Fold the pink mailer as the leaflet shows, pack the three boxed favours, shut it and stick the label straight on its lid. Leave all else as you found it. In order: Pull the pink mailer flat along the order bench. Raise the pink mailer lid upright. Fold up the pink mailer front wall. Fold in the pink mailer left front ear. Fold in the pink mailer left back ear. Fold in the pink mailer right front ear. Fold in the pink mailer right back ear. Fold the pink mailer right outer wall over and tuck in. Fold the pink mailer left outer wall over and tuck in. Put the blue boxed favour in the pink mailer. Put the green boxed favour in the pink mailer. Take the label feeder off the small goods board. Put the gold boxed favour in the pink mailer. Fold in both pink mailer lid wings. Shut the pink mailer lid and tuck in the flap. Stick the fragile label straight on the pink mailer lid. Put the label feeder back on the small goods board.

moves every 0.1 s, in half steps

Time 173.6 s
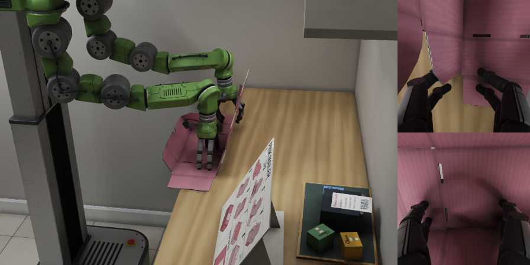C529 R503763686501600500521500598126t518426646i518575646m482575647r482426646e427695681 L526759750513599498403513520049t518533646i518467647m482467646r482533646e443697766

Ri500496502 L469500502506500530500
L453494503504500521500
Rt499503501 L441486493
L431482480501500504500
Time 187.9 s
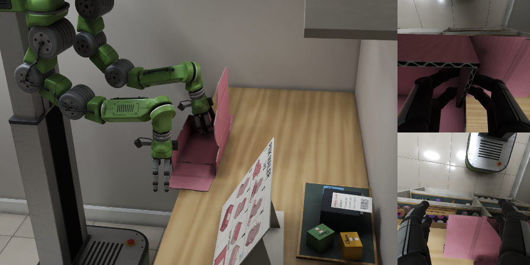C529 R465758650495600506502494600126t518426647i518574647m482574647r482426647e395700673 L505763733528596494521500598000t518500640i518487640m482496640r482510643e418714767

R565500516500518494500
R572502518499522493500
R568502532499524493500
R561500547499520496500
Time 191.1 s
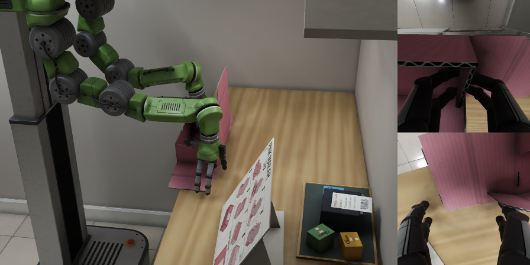C529 R503758644502600505541495591126t518426647i518574647m482574647r482426647e430692663 L505763733528596494521500598000t518500640i518487640m482496640r482510643e418714767

R434502532500522500500
R439502541501534501500
R449502551501538501500i500501500
R457502560501536501500
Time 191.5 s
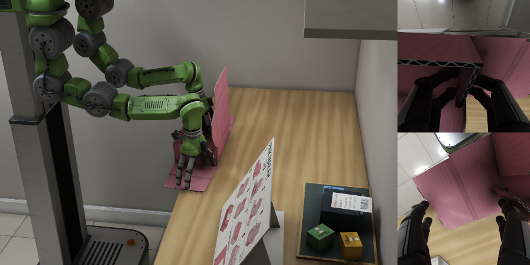C529 R491759653504600504561494579126t518426647i518573647m482574647r482426647e416696669 L505763733528596494521500598000t518500640i518487640m482495641r482510643e418714767

R475502570501522501500
R495502576501508501500
R510500578
R518502574i500502499
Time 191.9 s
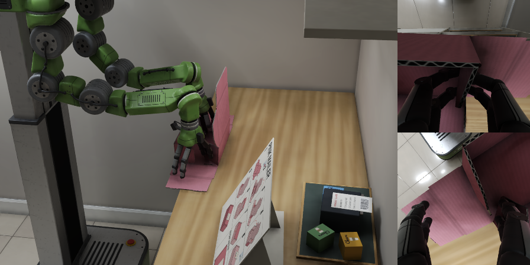C529 R490759669504600504567495574126t518426647i518574647m482571648r482426647e411696674 L505763733528596494521500598000t518500640i518487640m482495641r482510643e418714767

R524500560
R526500542m500504499
R518500519500500500500i500499500
Ri500499500m500504499
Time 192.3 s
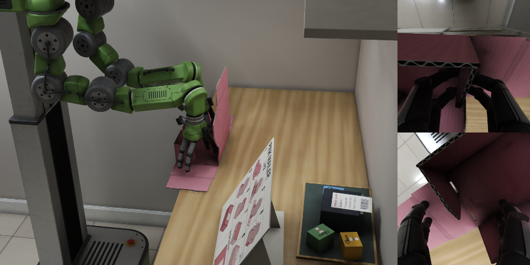C529 R494759676504600504567495574126t518427647i518574646m482574647r482426647e415695677 L505763733528596494521500598000t518500640i518486640m482495641r482510643e418714767

Rm500503499
R499500496
R493500484m500502499
R484500466
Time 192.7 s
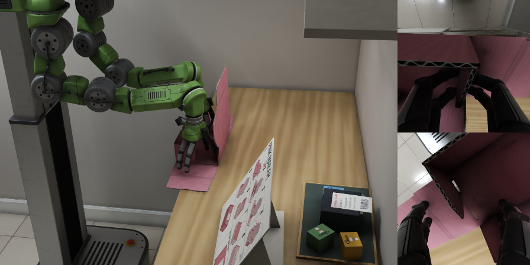C529 R494759675504600504567495574126t518427647i518574646m482575647r482426647e415695676 L505763733528596494521500598000t518500640i518486640m482495641r482510643e418714767

R476502437
R474502414m500500499
R476502404501498499500
R477500406503496497500m500499500
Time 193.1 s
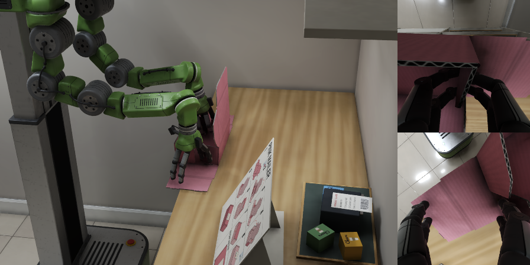C529 R488759657505600505566493575126t518426647i518574646m482575646r482426647e411696672 L505763733528596494521500598000t518500640i518486640m482495641r482510643e418714767

R459502410507490496500
R439502412510484493500m500499501
R426502413513482490500
R425502414516482491500
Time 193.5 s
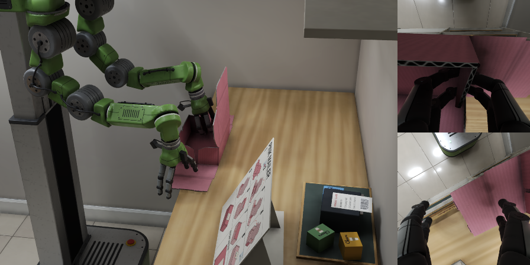C529 R475759639510598514557483581126t518426647i518574646m482574647r482426647e403698667 L505763733528596494521500598000t518500640i518486640m482495641r482510643e418714767

R425502414516480491500
R428502414513480490500
R434502424512482492500
R447502438510486493500
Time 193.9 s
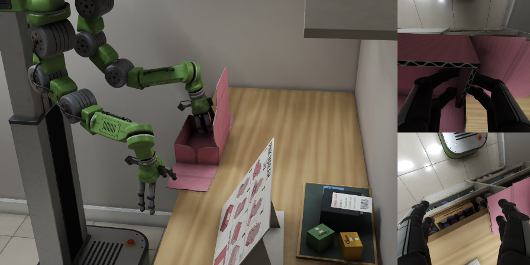C529 R461759623514595526544470585126t518426647i518574646m482574647r482426647e398698662 L505763733528596494521500598000t518500640i518486640m482495641r482510643e418714767

R469502464506492497500
hold
R500500500
hold
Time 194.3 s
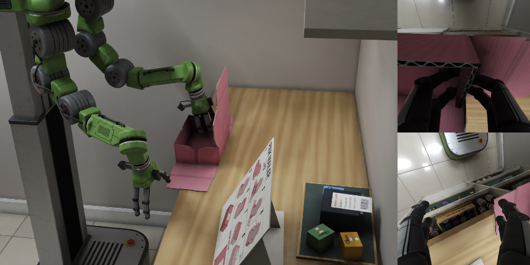C529 R458759619514595528542469585126t518426647i518574646m482574647r482426647e398698659 L505763733528596494521500598000t518500640i518486640m482495641r482510643e418714767

hold
hold
R501532501513504493500
R500562503526508487500
R499580501532510484500
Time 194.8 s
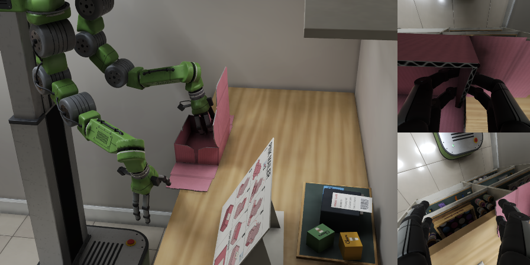C529 R458763620517593533542462583126t518426647i518574646m482574647r482426647e398700657 L505763733528596494521500598000t518500640i518486640m482495641r482510643e418714767

R501580501529510484500
R505578506522508488500
R512568513512504492500
R519542532504502496500
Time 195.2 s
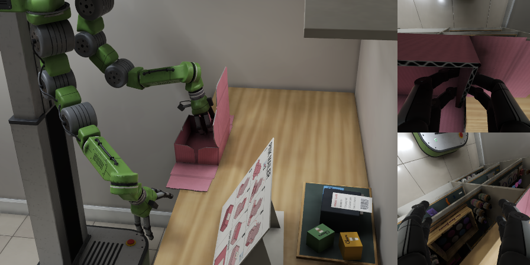C529 R459779621528583549542444571126t518426647i518574646m482574647r482426647e400705651 L505763733528596494521500598000t518500640i518486640m482495641r482510643e418714767

R523516547
R521488549
R517470542
R512448527
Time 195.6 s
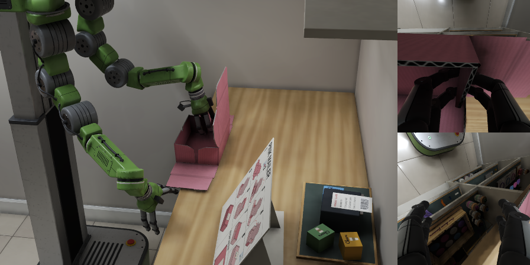C529 R463780631529582549542443571126t518426647i518574646m482574647r482426647e399706657 L505763733528596494521500598000t518500640i518486640m482495641r482510643e418714767

R508432517
R505424514e490480518
R507426519i500501500
R509430524500496500500
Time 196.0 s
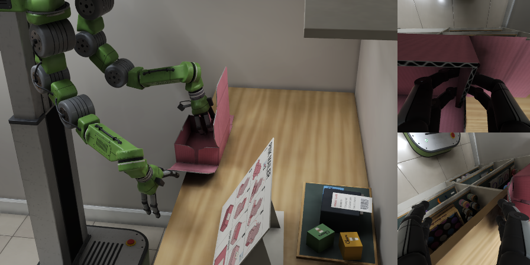C529 R464765635530582549542443571126t518426647i518573647m482574647r482426647e396702661 L505763733528596494521500598000t518500640i518486640m482495641r482510643e418714767

R513436526500488500500
R518446522499478501500i500503499
R521456513497470503500
R517474506497478503500i500504499
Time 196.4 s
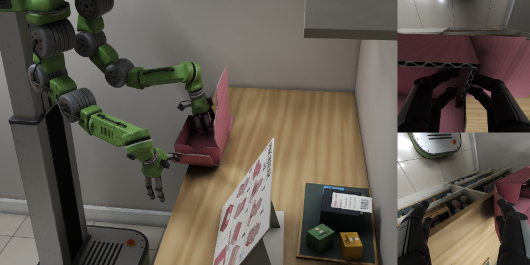C529 R467753639522584550532445577126t518426647i518572647m482574647r482426647e399697661 L505763733528596494521500598000t518500640i518486640m482495641r482510643e418714767

hold
Ri500504499
hold
Ri500503498
hold
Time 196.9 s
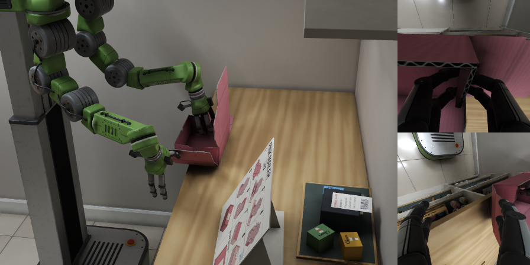C529 R468752639520584551529446579126t518426647i518574647m482574647r482426647e400696660 L505763733528596494521500598000t518500640i518486640m482495641r482510643e418714767

R507494504499492501500t500505500i500495499m500495500r500506500
R517484512497478503500t500511500i500489500m500489500r500511500
R526474519494470503500t500511500i500488500m500489500r500512500
R530470524493470501500t500509499i500489499m500490499r500511499
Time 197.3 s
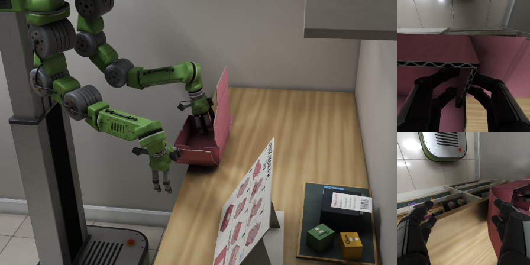C529 R471749641512585551520448583111t518436647i518563647m482563647r482436647e404693659 L505763733528596494521500598000t518500640i518486640m482495641r482510643e418714767

R530470526493476501500t500506499i500489499m500490499r500511499
R529470528491480503500t500505500i500489500m500490499r500511500
R530468535490486501500t500506500i500488500m500489499r500513500
R531468545490494501500t500507500i500487500m500488500r500513500
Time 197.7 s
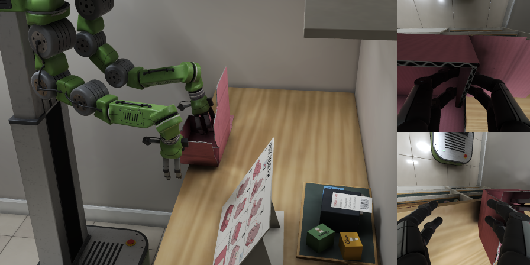C529 R476744646504588547508452588093t518443647i518552646m482551647r482448646e410689660 L505763733528596494521500598000t518500640i518486640m482495641r482510643e418714767

R535472552490500501500t500508500i500488500m500488500r500512500
R538474555490504501500t500509500i500488500m500488500r500512500
R541478555490506501500t500509500i500495500m500495500r500505500
R541480555492506500500t500509500i500495500m500495500r500505500
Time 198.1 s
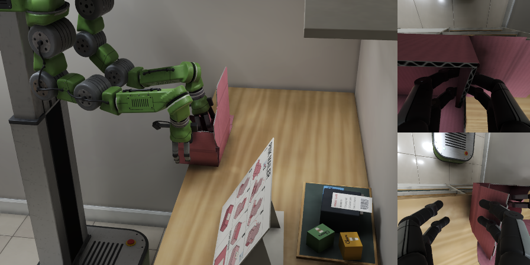C529 R484737658504592540509460591065t518455647i518536646m482535646r482464646e412687664 L505763733528596494521500598000t518500640i518486640m482495641r482510643e418714767

R538484555493508501500t500509500i500496500r500504500e515506519 Le490506504
R532490555493512501500t500503500i500499500m500499500r500501500
R524498554493512501500t500509499i500486498m500486498r500514498
R515502551493510501500t500520496i500469491m500470491r500531491
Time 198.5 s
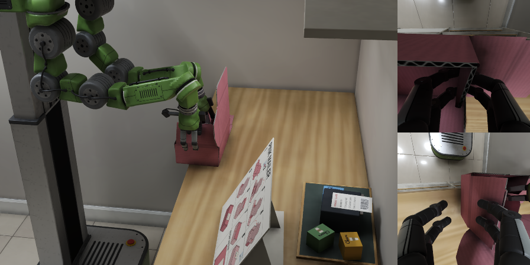C529 R491735669506594534516466593053t518463646i518532646m482530646r482468646e414688669 L505763733528596494521500598000t518500640i518486640m482495641r482510643e418713767

R511506547493508501500t500531490i500457481m500459481r500543481
R510510543490506501500t500497501i500512502m500514502r500489502
R509512536489504502500i500530509m500531509r500475508
R508514529489502502500i500530510m500536509
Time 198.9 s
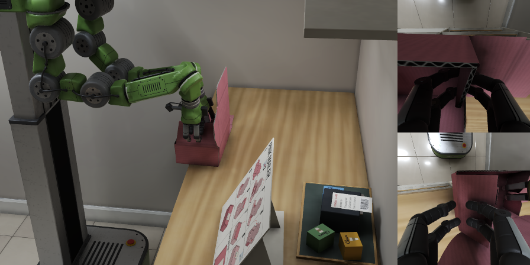C529 R492737678506596527521472594030t518474645i518520644m482520644r482479645e414689673 L505763733528596494521500598000t518500640i518486640m482495641r482510643e418713767

R506516521489500502500i500516503m500526503
R505516517489500502500i500508501m500519501
R502514514490500501500i500501500
R502512511493500501500m500506500
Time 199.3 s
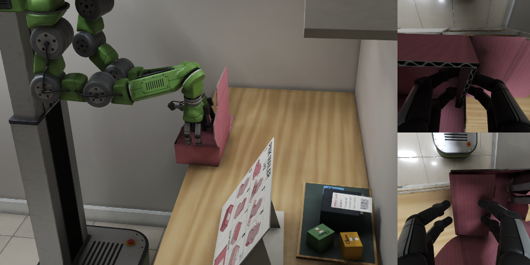C529 R493739682505598519521480596051t518468646i518535647m482544647r482468647e415690675 L505763733528596494521500598000t518500640i518486640m482495641r482510643e418713767

R501510507496500501500i500497499m500501500
Rm500497500
Ri500499500m500495500
Rm500493500
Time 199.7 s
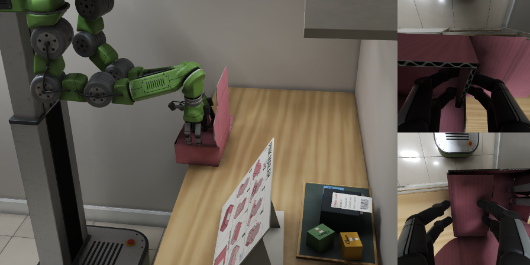C529 R493740683504598518522482596049t518468646i518532646m482544647r482468647e415690676 L505763733528596494521500598000t518500640i518486640m482495641r482510643e418713767

R501502499m500491500
Rm500490500
Rm500491499
R500502500499500501500m500492499
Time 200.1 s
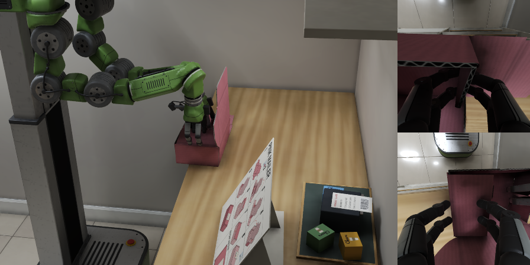C529 R494740683504598518521482596049t518468646i518532647m482536647r482468647e415690676 L505763733528596494521500598000t518500640i518486640m482495641r482510643e418713767

hold
Rm500499500
R502506496497500500500t500505500i500495500m500496500r500505500
R502514493494498497500m500496500
